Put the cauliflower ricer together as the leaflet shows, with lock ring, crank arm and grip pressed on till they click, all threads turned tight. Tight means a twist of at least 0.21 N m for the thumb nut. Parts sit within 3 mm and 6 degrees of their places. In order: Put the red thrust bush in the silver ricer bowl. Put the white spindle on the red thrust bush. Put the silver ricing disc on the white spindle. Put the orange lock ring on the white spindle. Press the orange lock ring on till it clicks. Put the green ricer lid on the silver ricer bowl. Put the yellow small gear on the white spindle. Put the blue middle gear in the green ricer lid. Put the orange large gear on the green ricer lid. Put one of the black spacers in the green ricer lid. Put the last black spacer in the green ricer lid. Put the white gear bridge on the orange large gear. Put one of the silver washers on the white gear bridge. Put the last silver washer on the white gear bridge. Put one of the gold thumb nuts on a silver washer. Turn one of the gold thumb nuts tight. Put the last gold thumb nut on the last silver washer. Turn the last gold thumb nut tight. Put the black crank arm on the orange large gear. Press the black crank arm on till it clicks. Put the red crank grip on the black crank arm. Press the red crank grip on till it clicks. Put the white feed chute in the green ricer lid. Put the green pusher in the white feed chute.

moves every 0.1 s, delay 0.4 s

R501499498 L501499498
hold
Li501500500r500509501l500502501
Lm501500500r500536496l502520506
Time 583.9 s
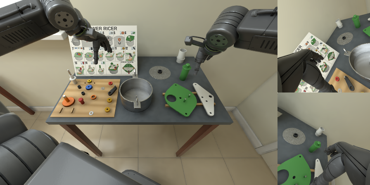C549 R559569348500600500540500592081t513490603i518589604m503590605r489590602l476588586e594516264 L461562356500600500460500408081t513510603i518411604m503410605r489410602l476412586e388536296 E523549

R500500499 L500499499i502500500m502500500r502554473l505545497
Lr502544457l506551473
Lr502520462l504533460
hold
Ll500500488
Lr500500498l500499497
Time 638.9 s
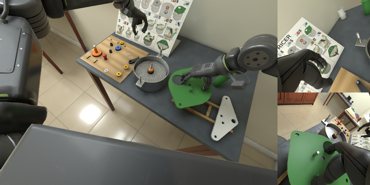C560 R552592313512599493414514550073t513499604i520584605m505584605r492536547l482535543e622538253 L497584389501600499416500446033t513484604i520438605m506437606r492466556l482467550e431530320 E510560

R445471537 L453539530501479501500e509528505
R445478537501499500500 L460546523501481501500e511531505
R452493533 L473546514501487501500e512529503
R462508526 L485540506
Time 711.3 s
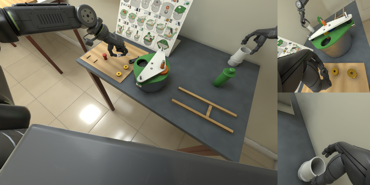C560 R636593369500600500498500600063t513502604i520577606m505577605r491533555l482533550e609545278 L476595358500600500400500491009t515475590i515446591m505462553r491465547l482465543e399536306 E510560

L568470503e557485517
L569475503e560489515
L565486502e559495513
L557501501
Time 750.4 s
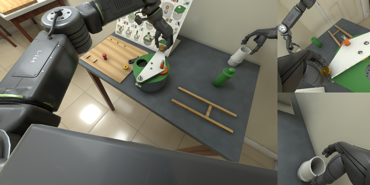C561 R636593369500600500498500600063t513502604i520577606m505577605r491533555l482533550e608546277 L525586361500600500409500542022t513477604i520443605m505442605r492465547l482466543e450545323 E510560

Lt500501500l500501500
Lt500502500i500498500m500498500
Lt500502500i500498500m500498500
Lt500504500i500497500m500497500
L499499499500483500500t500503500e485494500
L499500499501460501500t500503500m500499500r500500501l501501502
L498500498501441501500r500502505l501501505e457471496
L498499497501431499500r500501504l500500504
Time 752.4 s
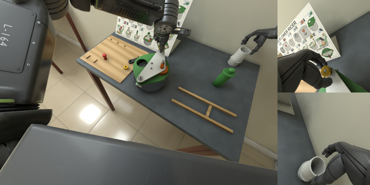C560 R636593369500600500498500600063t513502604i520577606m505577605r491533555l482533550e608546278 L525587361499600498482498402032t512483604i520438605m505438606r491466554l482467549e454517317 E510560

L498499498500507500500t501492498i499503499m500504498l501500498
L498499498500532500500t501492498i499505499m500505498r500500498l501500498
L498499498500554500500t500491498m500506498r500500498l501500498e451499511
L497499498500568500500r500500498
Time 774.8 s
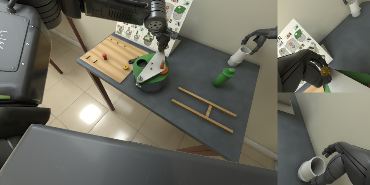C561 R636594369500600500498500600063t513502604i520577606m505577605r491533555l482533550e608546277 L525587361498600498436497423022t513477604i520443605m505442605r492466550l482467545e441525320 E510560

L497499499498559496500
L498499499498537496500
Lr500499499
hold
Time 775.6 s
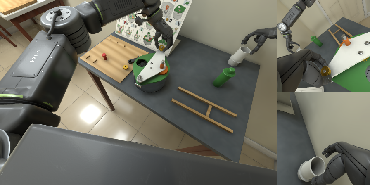C561 R636593369500600500497500600063t513502604i520577606m505577605r491533555l482533550e608546278 L525587361500600500409500541022t514477604i520443605m505442605r492465548l482465543e450545323 E510560

Lt499497499i500503499m500502499
Lt500501500i500499500m500499500
hold
Lt500502500i500498500m500499500
L499498499500496500500t500502500i500498500m500498500
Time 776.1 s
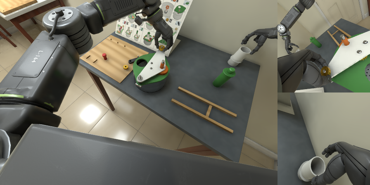C560 R636593369500600500498500600063t513502604i520577606m505577605r491533555l482533550e608546278 L525587361500600500410500543022t513477604i520444605m505442605r492464547l482465543e450545324 E510560

L499499499501476500500t500503500i500498500m500497500
L499500499501454501500e462485499
L498500498501437500500t500502500i500498500m500499500r500501502l500501502
L498499497500430499500t500502500r500501505l500501504e468455492
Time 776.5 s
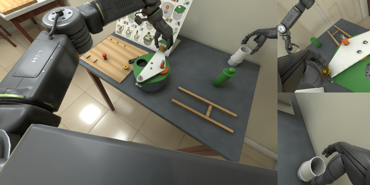C561 R636593369500600500498500600063t513502604i520577606m505577605r491533555l482533550e608546278 L525587361500600500410500543025t513479604i520441605m505440605r492464547l482465543e450545323 E510560

L500499496500429497500m500501500r500501505
L500499496500429497500l500501503
L501499496500428497500l501501502
L500498498501426498500r500500502l501501502
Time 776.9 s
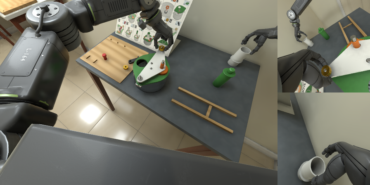C561 R636593369500600500497500600063t513502604i520577606m505577605r491533555l482533550e608546277 L524587362497600501400497505030t513481604i520439605m505437605r492465548l482466543e441541323 E510560

L500498500502424498500e545483494
L500497501503422499500i500502500m500501500r500500503l500500502
L500498501503421500500t500496500i500506500m500505500e563500493
L500498500502422500500e571501488
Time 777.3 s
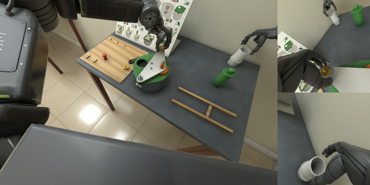C560 R636593369500600500497500600063t513502604i520577606m505577605r491533555l482533550e608546278 L525588361498600499426497433032t513483604i520438605m505438605r492466553l482467547e440524320 E510560

L500498498502438501500i500506500m500505500
L500498497501461501500t500500501i499501500m500501500
Lt501495499i499502499m500502499r500500499l500500499
L499499498500494500500t501491498i499504498m500504498r500500497l500500498
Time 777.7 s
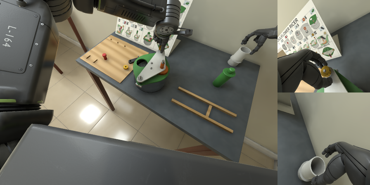C560 R636593369500600500498500600063t513502604i520577606m505577605r491533555l482533550e608546278 L525587362500600498499498400029t513482604i520440605m505440605r492466555l482467550e455519317 E510560

L498499498500515500500t501490497i499505498m500505498l501500498
L498499498500539500500t501489497i499507498m500506498l501500498
L498499498500560500500t500490498i499507499r500500498l501499498
L498499498500571499500r499500498l500500498e436507513
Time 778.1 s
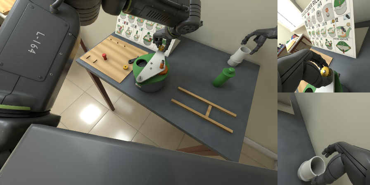C561 R636594369500600500498500600063t513502604i520577606m505577605r491533555l482533550e608546278 L525587362500600500550500413024t513480605i520444606m505442605r492466556l482467550e468519314 E510560

L497499497500576499500r499500498l500500498
L497499497500577499500r500500498l500500498
L497499498501576499500
L497499498501574499500r500499498l500499498
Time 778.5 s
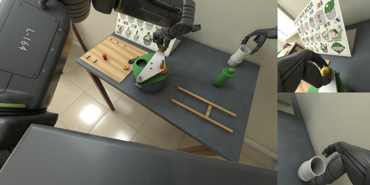C560 R636593369500600500497500600063t513502604i520577606m505577605r491533555l482533550e608546278 L525587362500600500522500402022t514478604i520444605m505444605r492466553l483467547e461518316 E510560

L497499499501572498500
L497499500500572498500
L496499500500574498500t500492498m500507498r500499498l500499499
L496499500499576497500e540540508
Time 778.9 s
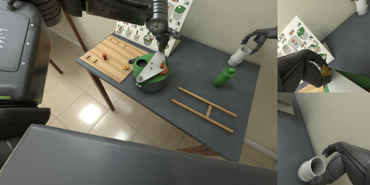C561 R636593369500600500498500600063t513502604i520577606m505577605r491533555l482533550e608546277 L525587361498600498442498418021t513477604i520444606m505443605r492466550l482467545e442523319 E510560

Re496498505 L497499499498567496500e549526504
L498499498498546496500
hold
hold
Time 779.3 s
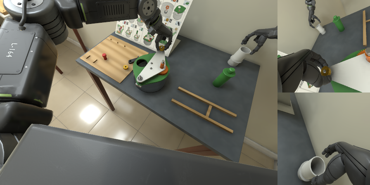C561 R636593369500600500498500600063t513502604i520577606m505577605r491533555l482533550e608546277 L525587361497600500402497483022t513477604i520443606m505443605r492465548l482466543e438538323 E510560

hold
hold
hold
Lt500495499i500504499m500504499
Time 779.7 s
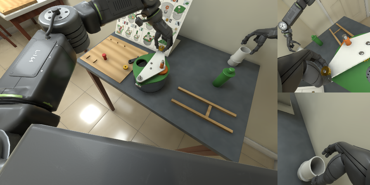C561 R636593369500600500498500600063t513502604i520577606m505577605r491533555l482533550e608545278 L524587361500600500408500540022t513477604i520443606m506443605r492464547l482465543e449544323 E510560

L497498499t500499500i500501500m500501500
Lt500501500i500499500m500499500
Lt500502500i500498500m500498500
Lt500502500i500498500m500498500
L499499498500497500500t500503500i500498500m500498500
L499500498500477500500t500503500i499497499m500497499
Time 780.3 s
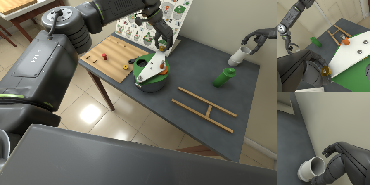C561 R636593369500600500498500600063t513502604i520577606m505577605r491533555l482533550e608545278 L525587361500600500409500542023t513478604i520443606m506442606r492464547l482465543e450545323 E510560

L499500499500454501500e462486498
L499500498500437500500t500502500i500498500m500499500r500500501l500500502
L499499497501429499500r500502505l500501502e471453492
L500498496501428497500m500501500r500501504l500502505
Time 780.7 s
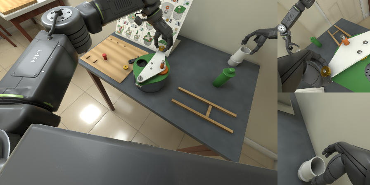C561 R636593369500600500498500600063t513502604i520577606m505577605r491533555l482533550e608545278 L524587361500600500409500542028t513480604i520440606m506439606r492464547l482465543e450545323 E510560

L500498496501429497500t500501500l500501503
L501499497500429497500r500500502e528445485
L500499499501427497500l501500501e538464489
L500498501502424498500r500500502e542489496
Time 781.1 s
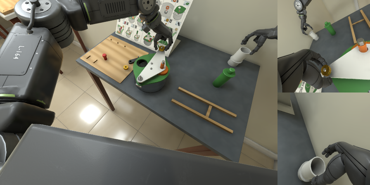C561 R636593369500600500497500600063t513502604i520577606m505577605r491533555l482533550e609545278 L525588362497600500401497485033t513483604i520437606m506437605r492465549l482466544e439537322 E510560

L500497501502423499500t500499500i500503499m500502500r500500503l501500503
L500498500502422499500t500496500i500507499m500505500e562500493
L500498500502424500500i500506500l500500502
L500498498502441501500t500496500i500504500m500505500e556504489
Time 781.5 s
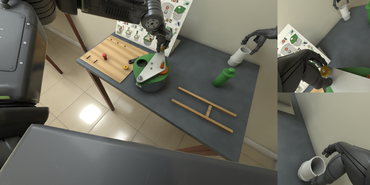C560 R636593369500600500497500600063t513502604i520577606m505577605r491533555l482533550e608545278 L525588361498600498440497420033t513483604i520437606m506438605r492466553l482467547e444519318 E510560

L500498497501464501500t500499500i500499500m500501500
Lt501495499i499501499m500501499r500500499l500500499
L498499497500495500500t501491498i499503499m500504498r500500497l500500498
L498499498500516500500t501493499
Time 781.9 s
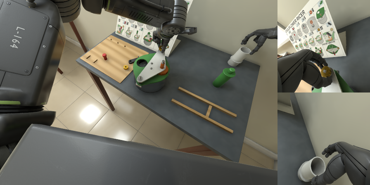C561 R636593369500600500498500600063t513502604i520577606m505577605r491533555l482533550e608545278 L525588362501600499519499402026t512481604i520443605m506442605r492466555l482467550e460518316 E510560

L498499498500540500500i500504500m499505499l501500498
L498499498500560500500t500493499i500505499r500500498l501500498
L498499498500570500500m500505499r500500498
L498499498500574500500t499491498i499506499r500500498l500500498
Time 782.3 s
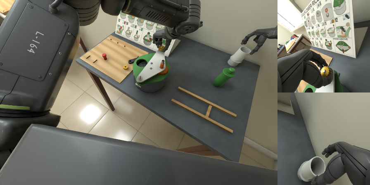C561 R636593369500600500498500600063t513502604i520577606m505577605r491533555l482533550e608545278 L525587361500600500548500412023t513479604i520443605m506442605r492466554l482467549e468519315 E510560

L498499498500575499500t499490497m500506498r500500498l500500498e445519509
L497499498500575499500t499489497r500500498
L497499499501574498500t499490497i499507498r500500498l500500498
L497499499501573498500t499491498r500499498l500499498
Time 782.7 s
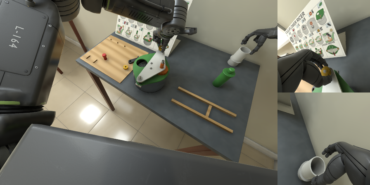C560 R636593369500600500497500600063t513502604i520577606m505577605r491533555l482533550e608545278 L525587362499600499498499400022t514478604i520444605m505444605r492466552l483467547e455518317 E510560

L497499500500574497500
L497499500500575497500
L497499500499576497500
L497499499498560496500r499499499l500499499
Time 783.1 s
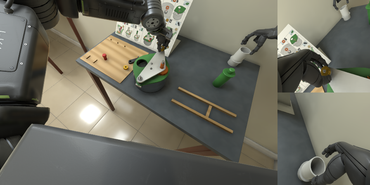C561 R636594369500600500497500600063t513502604i520577606m505577605r491533555l482533550e608545277 L525588361498600499425497433021t513477604i520443606m505443605r492466549l482467545e439525320 E510560

L498499498498538496500
Lt497491498i499508498
hold
hold
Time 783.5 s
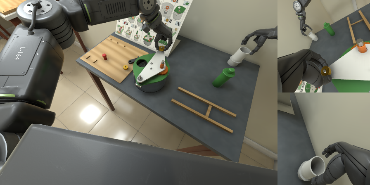C560 R636594369500600500498500600063t513502604i520577606m505577605r491533555l482533550e608545278 L525588362497600501400497507021t514477604i520443605m505443605r492465548l482466543e441542323 E510560

L498499498
Lt500492498i499506499
Lt500496499i500503499m500503499
L498498499t501500500i500499500m500499500
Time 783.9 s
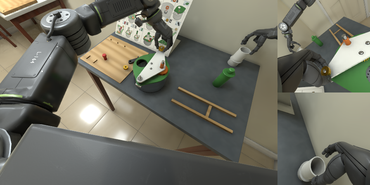C561 R636594369500600500498500600063t513502604i520577606m505577605r491533555l482533550e608545278 L525588361501600500408500539021t512477604i520443605m505443605r491464547l482465542e448546323 E510560

L498498499500500501500t500501500i500499500
Lt500502500i500498500m500498500
Lt500502500i500498500m500498500
Lt500504500i500496500m500497500e502497500
L499500498500485500500m500497500
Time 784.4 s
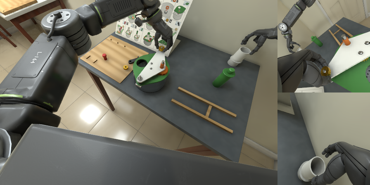C561 R636594369500600500498500600063t513502604i520577606m505577605r491533555l482533550e608545278 L525588361500600500408500539024t512478604i520442605m505441606r491464547l482465542e449546323 E510560

L499500498500463500500t500503500i500498500m500499500r500502502l500501501e467486498
L499500498501445500500t501502500r500502505l500502504
L499500497500435499500r500502505l500501503
L500499496500431498500r500500503l501501505e482449490
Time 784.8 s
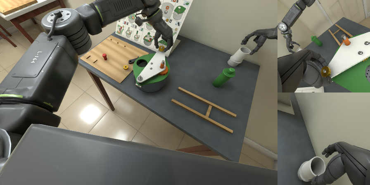C561 R636594369500600500498500600063t513502604i520577606m505577605r491533555l482533550e608545278 L525587361500600500408500539030t512481604i520439606m505438606r491464547l482465542e449546323 E510560

L501499496500430497500r500500502
L501499497500430497500r500500502l501500503
L500499498501430497500t500499500i500502500m500502500r500500503l500500502
L500498500502444498500t500493500i500508500m500508500
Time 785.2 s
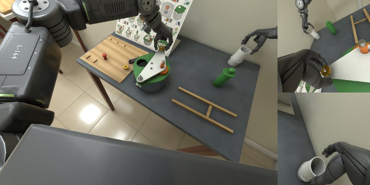C561 R636593369500600500497500600063t513502604i520577606m505577605r491533555l482533550e609545278 L525587362497600500402497482033t512483604i520438606m505438606r491467552l482467546e439539323 E510560

L499497501502464498500t500489500i500509500m500506500
Lt500495500m500500499
Li499503499m500502498
Lt502486495i498509497m500510496r500500499l500500499
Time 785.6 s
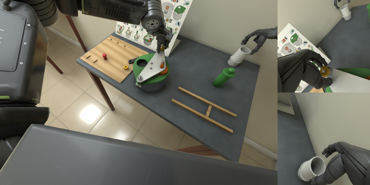C560 R636593369500600500497500600063t513502604i520577606m505577605r491533555l482533550e608545278 L525588361499600498441498419031t513483604i520439606m505439606r491467555l482467550e441522319 E510560

Lt503474490i497515495m500516495r500500497l501500498
Lt504467484i497519493m499518493
L499499499500501500500i497519493l501500498
L498499499500513500500r500500498l500500498e495502501
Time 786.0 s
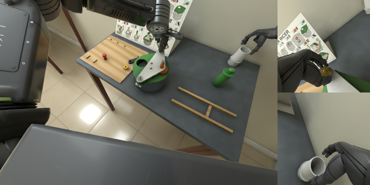C560 R636593369500600500498500600063t513502604i520577606m505577605r491533555l482533550e608545278 L525587361500600500460500408023t512478605i521443606m505441605r491466555l482467550e446518318 E510560

L498499499500529500500r500500498
L497499499500544500500r500500498l500500498
L498499499500552500500
L497499500500556499500t502469485r500500498l501499498
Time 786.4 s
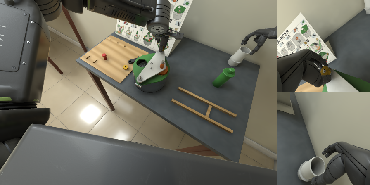C560 R636593369500600500498500600063t513502604i520577606m505577605r491533555l482533550e608545278 L525588361500600500459500409019t513476604i521445606m504444605r492466552l483467548e446518318 E510560

L497498500500557499500
L497499500500557498500
L498499500500558498500r500499499l500499499
L498499500500558498500e528537507
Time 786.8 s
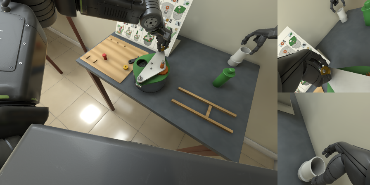C561 R636594369500600500497500600063t513502604i520577606m505577605r491533555l482533550e608545278 L525588361499600499423499436019t514475604i521444606m503444605r492467550l482467545e440523319 E510560

L498499500500558498500
L498498500499546498500
L499498499499529498500t500469485r500499499l500499499
hold
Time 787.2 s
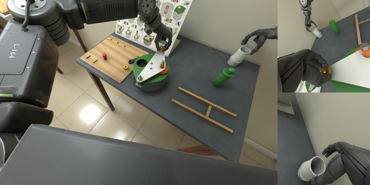C560 R636593369500600500498500600063t513502604i520577606m505577605r491533555l482533550e608545278 L525588361498600500401498484019t514476604i521444606m503444605r492466549l482466544e438537323 E510560

hold
hold
Lt498469485r499499499
hold
